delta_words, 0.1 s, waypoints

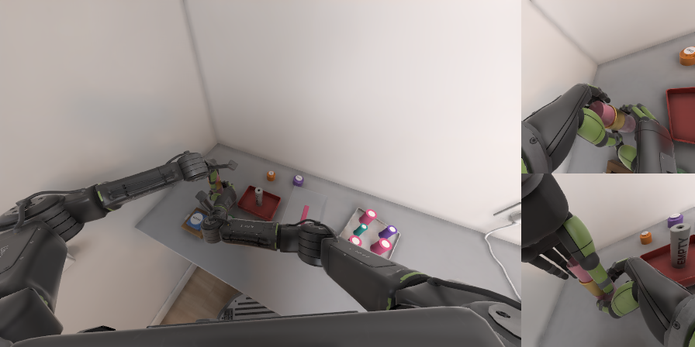R -176 584 413, -57 48 66, 76 1 65, 40, tips 16 20 124, 25 74 126, 7 75 125, -11 43 56, -22 41 51. L -177 533 417, 0 100 1, 13 1 -99, 67, tips 15 -6 125, 21 -88 126, 4 -87 126, -12 -88 122, -28 -89 109. Base. Head -3 50. Camera 639, 0 76 65, 100 0 0

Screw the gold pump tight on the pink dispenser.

R down 5 near 1 tipnear 1 ccw 1 close 14t500539485i497478494m498479493r501499500l500500500 L left 1 away 3 ccw 28 close 1t500500500i500500500m500500500r500500500l500500500 B500500500 E501500
